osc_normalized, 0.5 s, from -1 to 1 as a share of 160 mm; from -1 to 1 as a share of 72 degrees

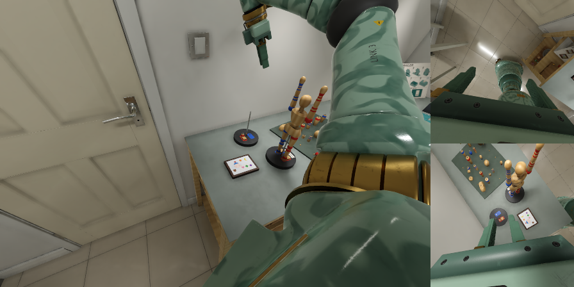R 414 -590 414, -28 -29 -91, -70 71 -1, 28. L 419 201 380, 0 0 -100, 0 -100 0, 110. Base. Head -46 42. Camera 137 -58 550, 51 -53 -67, -72 -70 0

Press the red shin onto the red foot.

[0.000, 0.000, 0.000, 0.000, 0.000, 0.000, 0.49, 0.000, 0.000, 0.000, 0.000, 0.000, 0.000, -1.00, -0.179, -0.401, 0.003, 0.000, 0.000]
